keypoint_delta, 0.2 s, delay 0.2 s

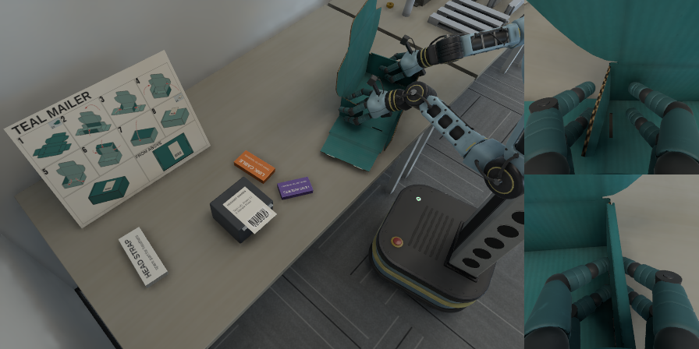R 412 828 1019, -59 68 42, 56 -2 83, 3, tips 19 -7 126, 19 12 129, -19 13 129, -19 -6 126. L 260 816 830, -70 59 40, 49 -1 87, 37, tips 18 27 131, 19 -26 131, -19 -27 131, -19 26 131. Base. Camera 1619, -1 81 58, 100 1 0

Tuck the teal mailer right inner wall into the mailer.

R511499490499498500493499492t500510495i500470480m500469480r500520487 L483500498516500514503500511t500500500i500500500m500500500r500500500 B500500500
